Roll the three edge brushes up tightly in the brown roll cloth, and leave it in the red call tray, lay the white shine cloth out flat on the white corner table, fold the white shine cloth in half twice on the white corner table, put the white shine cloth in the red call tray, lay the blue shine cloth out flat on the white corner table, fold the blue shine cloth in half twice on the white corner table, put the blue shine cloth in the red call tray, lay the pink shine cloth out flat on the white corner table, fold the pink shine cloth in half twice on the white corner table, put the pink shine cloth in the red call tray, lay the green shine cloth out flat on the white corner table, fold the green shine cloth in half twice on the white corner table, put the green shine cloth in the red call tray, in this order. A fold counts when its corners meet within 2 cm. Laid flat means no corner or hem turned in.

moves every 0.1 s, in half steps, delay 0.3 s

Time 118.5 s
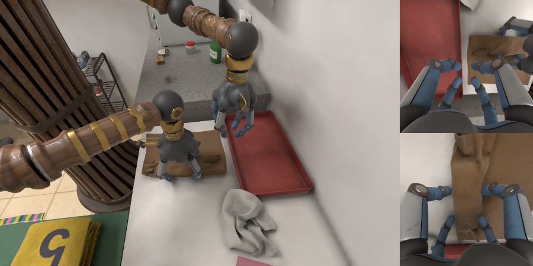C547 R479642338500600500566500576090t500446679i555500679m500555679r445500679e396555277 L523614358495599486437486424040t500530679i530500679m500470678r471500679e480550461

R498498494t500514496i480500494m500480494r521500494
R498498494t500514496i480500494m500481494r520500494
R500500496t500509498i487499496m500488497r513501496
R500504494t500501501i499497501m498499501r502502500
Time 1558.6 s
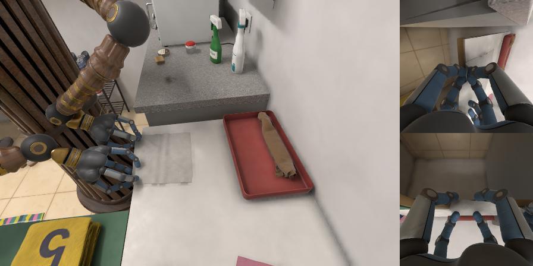C547 R431648334570571509542449575057t500461679i539500679m500538679r461500679e307571262 L428645376578561508536444575004t500513675i511499674m501489674r490502673e453537385

R498504502
R500504502
hold
R502504502m501500500r501498500
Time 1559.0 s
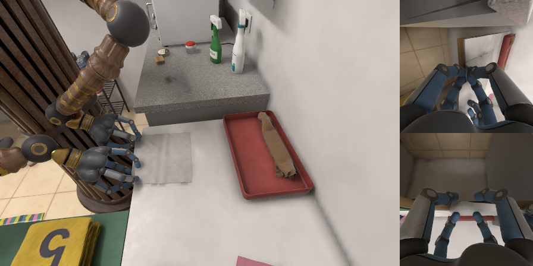C547 R431648334570571509542449575058t500461679i539500679m499539679r460501679e306572263 L428645376578561508536444575004t500513675i511499674m501489674r490502673e453537385

R504504502
R508502501
R512502503m502500500r502498500
R512502503
R512504503r502498500
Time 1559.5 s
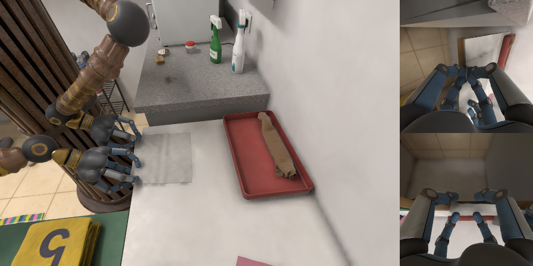C547 R432648334571570509541449575058t500461679i539500679m499539679r461501679e307572263 L428645376578561508536444575004t500513675i511499674m501489674r490502673e453537385

R512504503r501497500
R512504503
R510504503m501499500
hold
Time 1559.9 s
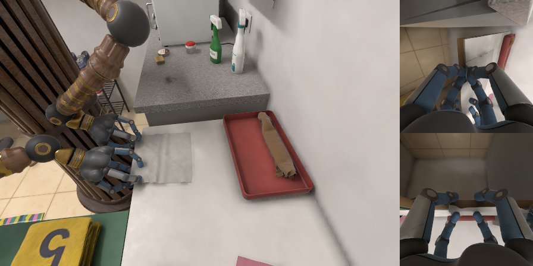C547 R435648335571570509541449575058t500461679i539500679m500539679r461501679e310573262 L428645376578561508536444575004t500513675i511499674m501489674r490502673e453537385

R502504502
R502504502
Rr500497500
Rm500499500
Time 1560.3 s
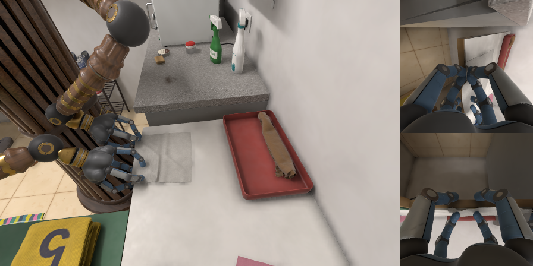C547 R436648335571570509541449576058t500461679i539500679m500539679r462501678e311574262 L428645376578561508536444575004t500513675i511499674m501489674r490502673e453537385

Rr500496501
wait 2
R498504500
R496504500
R492504501
R490504501
R492502501
R492502501r503495499
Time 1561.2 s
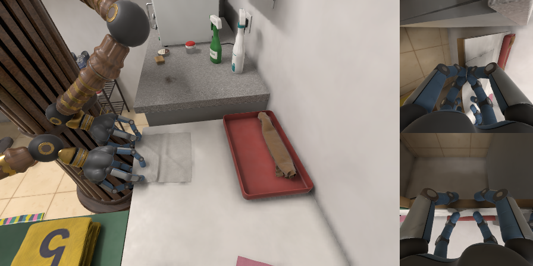C547 R436648335571570509541449576058t500461679i539500679m499539679r461501679e311573262 L428645376578561508536444575004t500513675i511499674m501489674r490502673e453537385

R494496500m502499499
R498492502r504495498
R502494502
R506496502m499501500
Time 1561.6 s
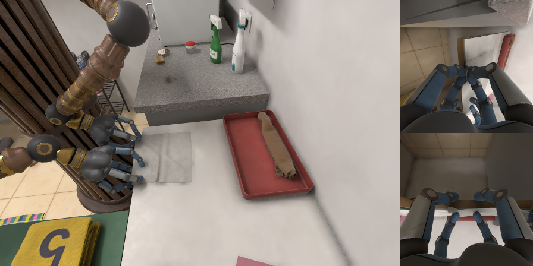C547 R435648335571570509541449576058t500461679i539500679m499539679r459500680e310573262 L428645376578561508536444575004t500513675i511499674m501489674r490502673e453537385

R508498501500500502500r500502500
R508498501t500503500i497500500m499499500r502503500
R504496500t500505500i495500500m500496500r504504500
R498496498
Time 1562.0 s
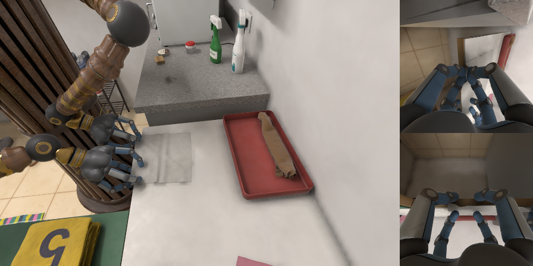C547 R435647334570571509542449575057t500461679i539500679m500538678r463496678e312572261 L428645376578561508536444575004t500513675i511499674m501489674r490502673e453537385

R496496498m500496500
R496494498t500506497i490500496m500493497r507500497
R498494498t500506498i489500496m500492497r509500497
R496494498t500504499i492501497m500495498r506500498
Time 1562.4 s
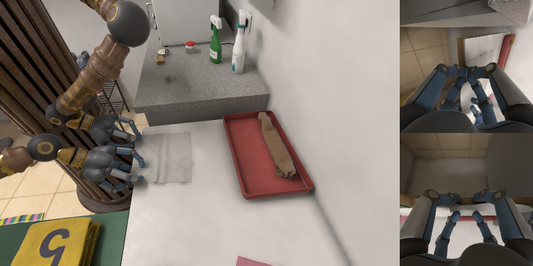C547 R436647334569571509542450575050t500466679i536500679m500535678r466500678e312571261 L428645376578561508536444575004t500513675i511499674m501489674r490502673e453537385

R496496498t500501500
R496496498t500501500i497501499m500499500r501500500
R496496498i497500499
R496494496t500502499i496500499m500497499r503500499
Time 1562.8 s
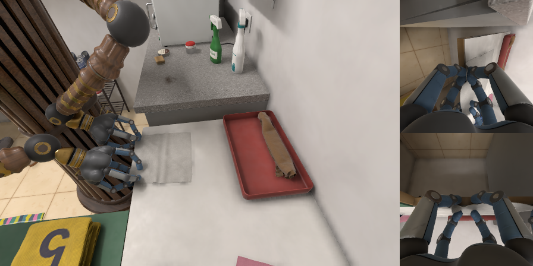C547 R435646333569571509542450575037t500471677i528499676m500528676r473500676e311570260 L428645376578561508536444575004t500513675i511499674m501489674r490502673e453537385

R496494496t500503499i496500499m500496499r504500499
Rt500504499i495500499m500495499r505500499
R498496498t500504499i495500498m500495498r505500498
R500496498t500504499i495500498m500495498r505500498
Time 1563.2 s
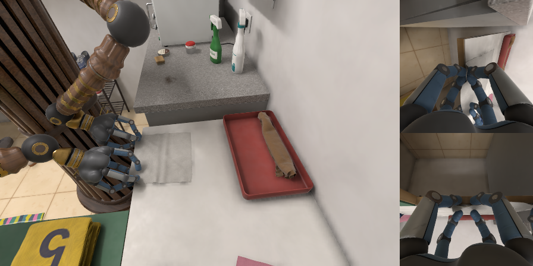C547 R435645332570571509542450575034t500473676i524500675m500527675r475500675e311568260 L428645376578561508536444575004t500513675i511499674m501489674r490502673e453537385

R500496498t500505499i494500498m500494498r506500498
R498496496t500504499i494500498m500494498r506500498
R496496496t500505498i494500498m500494498r506500498
R496496498t500503499m500496499
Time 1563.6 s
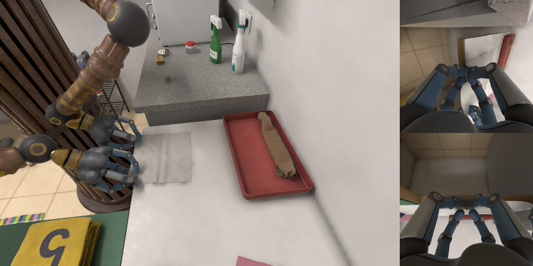C547 R435645331569571509542450575024t500478675i519500674m500521674r481500673e310567259 L428645376578561508536444575004t500513675i511499674m501489674r490502673e453537385

R496496498t500501500i500500501m500500501r500500501
R498496498t500500501
R496496498i500500501m500500501r499500501
R496498498t500501500r501500500
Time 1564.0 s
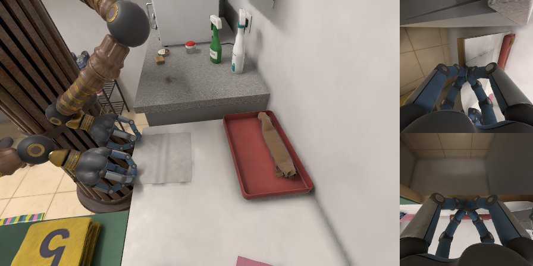C547 R434644330569571509542450575013t500483674i513500672m500515672r487500671e309566259 L428645376578561508536444575004t500513675i511499674m501489674r490502673e453537385

Ri498500500m500499500
R498498500t500501500m500498500
Rt500501500r501500500
Rt500501500r501500500
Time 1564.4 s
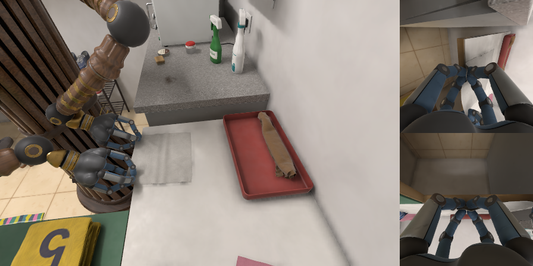C547 R434644329570571509542450575013t500483674i514500673m500516673r486500673e309565259 L428645376578561508536444575004t500513675i511499674m501489674r490502673e453537385

Rt500501500i498500499m500498499
Rt500501500r502500500
hold
Rt500502500i498501499
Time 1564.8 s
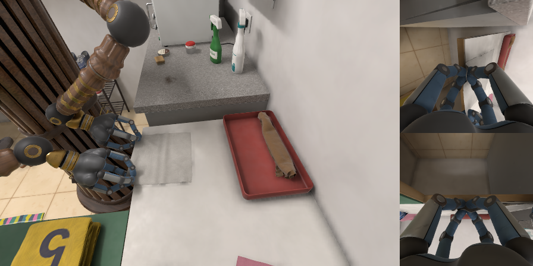C547 R433644329570571509542450575011t500484674i513499673m500515674r487500673e309565259 L428645376578561508536444575004t500513675i511499674m501489674r490502673e453537385

Rm501498499
hold
Rt500502499i497501499m501497499r503499499
hold
hold
Rt500502499
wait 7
Ri497501499
hold
Rm501496499
hold
hold
Rt500503499i496501498
Rr503499498
hold
Rr504499499
hold
Rt500503499r504499498
Ri495501498m501496498
hold
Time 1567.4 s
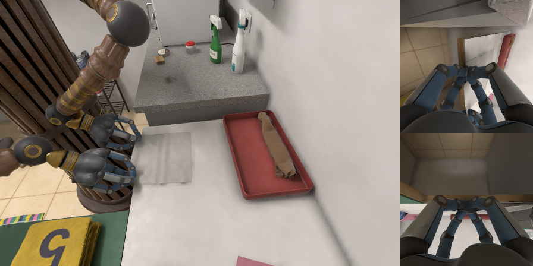C547 R433644329570571509542450575009t500486676i512499675m499514675r488501674e309565259 L428645376578561508536444575004t500513675i511499674m501489674r490502673e453537385

Rm500495498r504499498
Rt500504499
hold
Rt500504498i495501497r505499497
Rt500504498i494501497m501494497r506498497
hold
hold
hold
Rm501494497
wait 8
Rt500504498
hold
hold
Rr506499497
Rt500504498
hold
hold
Ri494501497m501493497
hold
Rt500504498
hold
Ri493502496
hold
hold
hold
Rr506499497
hold
hold
hold
hold
hold
hold
R502494502500500504500 L502492502498498506500
R506488502501500508500 L508486503499498512500
R510484503499498512500 L512482505499500516500
R514480503499498514500 L514478505500500520500
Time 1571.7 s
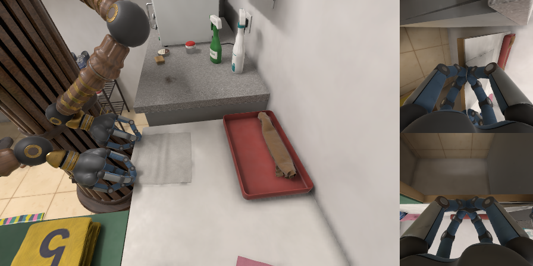C547 R433644329569572509542450575007t500487676i511498675m499513676r489501675e310564258 L428645376578562508536444575004t500513675i511499674m501489674r490502673e454536386

R514478501499500514500 L516476505500498522500
R514478501499500514500 L516476505498498520500
R516480501499498516500 L520476504498498520500
R518478501499498518500t500507497i490502495m501490495r509499495 L522478504500498520500
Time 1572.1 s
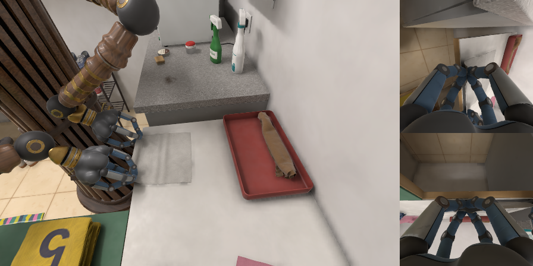C547 R436641329562578510546454576007t500487676i511498675m499514676r489501675e323557252 L431641376569572508543450575004t500513675i511499674m501489674r490502673e464528394

R520478500499500518500t500508495i487502492m501487492r512499493 L524478504500498520500
R520478500499500518500t500510494i484502490m501484490r515498491 L522478504500500520500e539460559
R518482501499498514500t500512492i481502488m501481488r518498489 L518480505499500516500e530466550
R514486501499498510500t500514491i479502486m501479486r520498487 L514486503499500512500e521476538
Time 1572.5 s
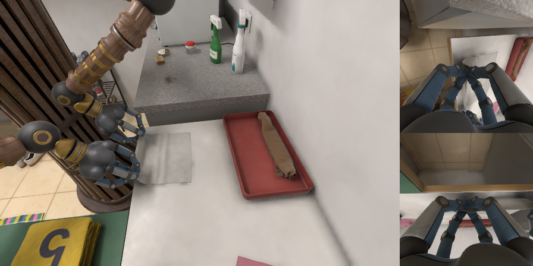C547 R439636329552585510551460576006t500488676i511498676m499514676r489502675e339546247 L435636376557582508549458576004t500513675i511499674m500489674r490502674e475520407

R506492500t500514491i478502485m501478486r521498486 L506492504e512492523
R500496500500500502500 Le505496508
R498498500
hold
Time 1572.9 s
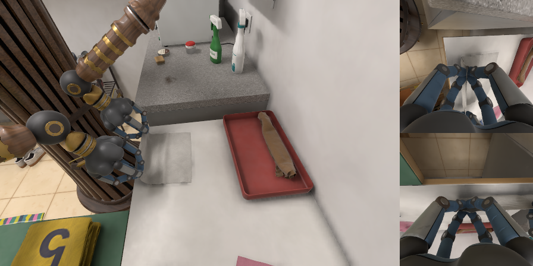C547 R443633329544589510554465577005t500489676i511498675m499513675r490502675e349539246 L439633376548587508553464577004t500513675i511499674m500489674r490502674e479515415

hold
L500500504
hold
Re486522503
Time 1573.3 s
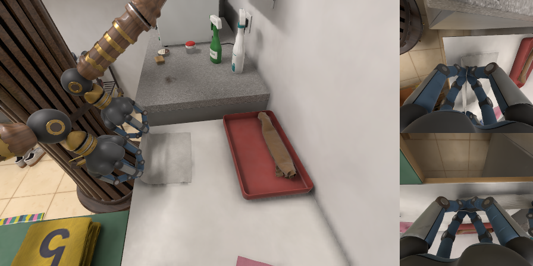C547 R443633329543590510554465577005t500489676i511498675m499513676r490502675e349539246 L438633376548588508553464577004t500513675i511499674m500489674r490502674e479514415

Re470546506
Re467556511
Re467556513
Rt500512493i481502488m501481488r517498489e469558517
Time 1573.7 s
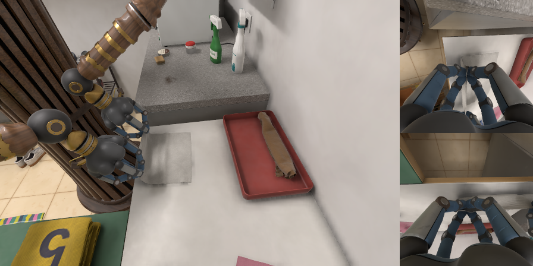C547 R443633329543590510554465577005t500489676i511498675m499513676r490502675e346544246 L439633376548588508553464577004t500513675i511499674m500489674r490502674e479514416

Rt500510494i484502490m501484490r515498491e469558519
Rt500508495i486502492m501486492r512498493e477546516
Rt500506497i489502494m501489494r510498495
Rt500505497i490502495m501491495r508498496
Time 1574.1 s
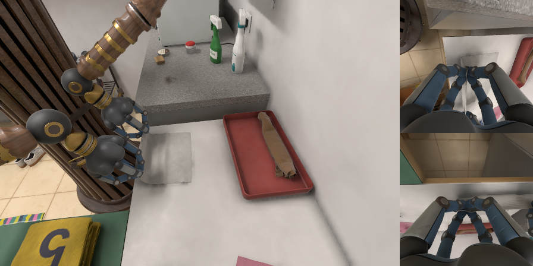C547 R443633329543590510554465577005t500489676i511498676m499513676r490502675e339556250 L439633376548588508553464577004t500513675i511499674m500489674r490502674e480514416

Rt500508495i487501492m501487492r511498493
Rt500510494i484501490m501484491r515498491
Rt500512492i481501487m501481488r517498489
Rt500514491i479501485m501479486r520498487
Rt500515490i477502484m501477485r521498486 Le505516508
